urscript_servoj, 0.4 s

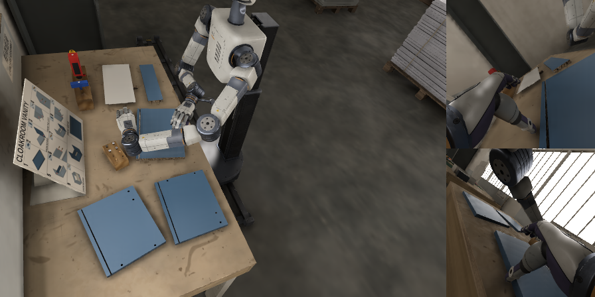R joints 22 3 -76 109 -25 -47 46, 371 245 906, 42 49 -76, 50 58 64, 96, tips 15 -12 123, 21 106 124, 4 106 125, -13 107 122, -28 104 102. L joints 60 36 -72 53 -28 75 78, 596 141 905, -4 -65 -76, 4 76 -65, 96, tips 15 12 123, 21 -106 124, 4 -106 125, -13 -107 122, -28 -104 102. Torso joints 710. Base. Camera 704 1095 1888, -37 -53 -76, -90 40 16
servoj([0.3896, 0.0556, -1.3263, 1.8974, -0.4318, -0.8145, 0.8088]) # right
rq_move(0) # right
set_thumb([0.015, -0.012, 0.123]) # right
set_index([0.021, 0.106, 0.124]) # right
set_middle([0.004, 0.106, 0.125]) # right
set_ring([-0.013, 0.107, 0.122]) # right
set_little([-0.028, 0.104, 0.102]) # right
servoj([1.0482, 0.6340, -1.2604, 0.9308, -0.4927, 1.3059, 1.3606]) # left
rq_move(0) # left
set_thumb([0.015, 0.012, 0.123]) # left
set_index([0.021, -0.106, 0.124]) # left
set_middle([0.004, -0.106, 0.125]) # left
set_ring([-0.013, -0.107, 0.122]) # left
set_little([-0.028, -0.104, 0.102]) # left
set_torso([0.710])
set_base([0.000, 0.000, 0.0000])

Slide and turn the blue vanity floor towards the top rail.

servoj([0.3994, 0.0706, -1.3014, 1.8710, -0.4205, -0.7802, 0.8174]) # right
servoj([1.0090, 0.7081, -1.2557, 1.0472, -0.4908, 1.2386, 1.3696]) # left
set_base([0.000, 0.000, 0.0001])
